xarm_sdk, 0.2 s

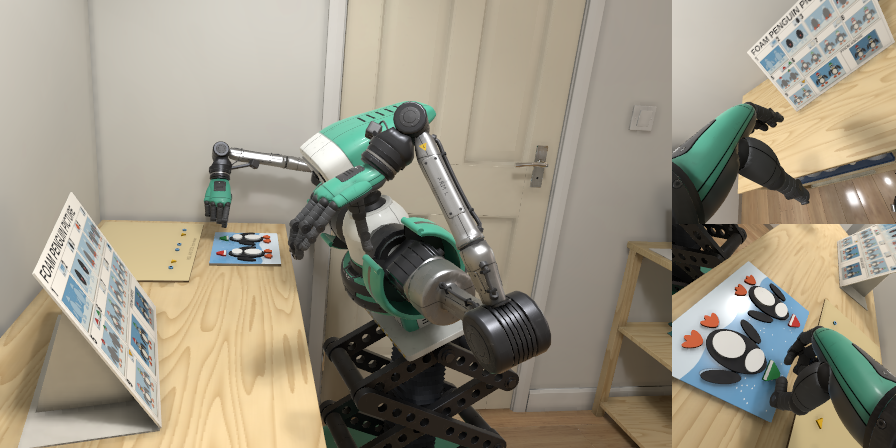R 392 -489 47, -3 -7 -100, 18 98 -7, 9, tips 18 30 106, 18 65 108, 7 44 74, -10 40 66, -21 39 60. L 338 331 273, 1 0 -100, -100 1 -1, 96, tips 15 12 123, 21 -106 124, 4 -106 125, -13 -107 122, -28 -104 102. Base. Camera 610 1103 561, -32 -90 -29, -95 32 7
right.set_servo_cartesian([391.6, -488.8, 46.9, -175.8, -0.8, 169.7])
right.set_gripper_position(80)
right.move_thumb(17.7, 30.2, 106.2)
right.move_index(17.7, 64.7, 107.6)
right.move_middle(6.5, 43.8, 74.1)
right.move_ring(-9.9, 40.2, 65.9)
right.move_little(-21.0, 38.9, 59.7)
left.set_servo_cartesian([337.8, 330.6, 273.1, -179.3, -0.1, -90.4])
left.set_gripper_position(850)
left.move_thumb(15.1, 12.0, 123.1)
left.move_index(21.1, -105.7, 124.2)
left.move_middle(4.0, -106.2, 125.3)
left.move_ring(-12.5, -106.9, 121.5)
left.move_little(-28.1, -104.4, 102.2)
base.move(0.0, 0.0, 0.0)

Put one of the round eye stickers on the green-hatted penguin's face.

right.set_servo_cartesian([445.2, -473.4, 49.8, -177.4, -0.5, 169.7])
right.set_gripper_position(119)
right.move_thumb(16.7, 24.6, 106.2)
right.move_index(17.5, 62.7, 107.3)
right.move_middle(6.5, 43.9, 73.6)
right.move_ring(-9.9, 40.2, 65.7)
right.move_little(-21.6, 38.7, 59.7)
left.set_servo_cartesian([338.6, 330.5, 272.7, -179.4, -0.1, -90.4])
base.move(0.2, 0.0, 0.0)
